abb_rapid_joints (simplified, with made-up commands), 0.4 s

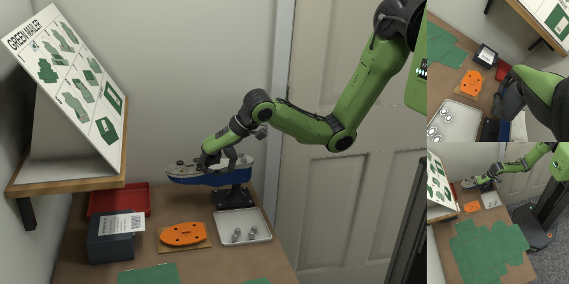R joints 8 14 115 -88 19, 500 -252 943, -1 -4 -100, 96 -29 0, 7, tips 18 31 107, 18 61 108, 6 45 63, -10 42 56. Torso joints 794. Base. Camera 775 568 1494, -27 -84 -46, -95 31 0
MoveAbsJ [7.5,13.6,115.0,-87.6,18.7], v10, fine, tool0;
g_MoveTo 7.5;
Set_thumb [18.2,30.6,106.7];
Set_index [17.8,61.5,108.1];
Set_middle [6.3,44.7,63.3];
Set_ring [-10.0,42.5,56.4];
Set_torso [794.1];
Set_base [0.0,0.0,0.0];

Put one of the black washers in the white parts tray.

MoveAbsJ [-4.8,8.6,115.0,-74.0,14.3], v300, fine, tool0;
g_MoveTo 0.0;
Set_thumb [17.7,35.5,103.6];
Set_index [18.9,54.6,104.8];
Set_middle [6.3,44.7,63.2];
Set_ring [-10.0,42.5,56.3];
Set_base [-0.1,0.0,0.0];
